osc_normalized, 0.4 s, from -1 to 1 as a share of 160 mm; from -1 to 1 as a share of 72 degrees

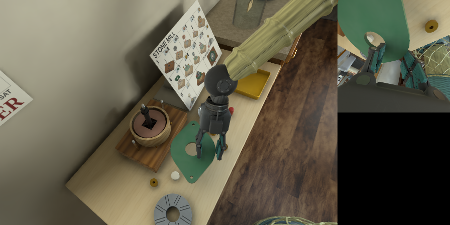R 613 -48 105, -17 47 -87, -86 -50 -10, 50. Camera 526 183 675, 41 -41 -82, -80 -58 -12

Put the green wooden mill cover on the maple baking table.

[-0.095, -0.060, -0.405, 0.006, 0.001, 0.036, 0.29]
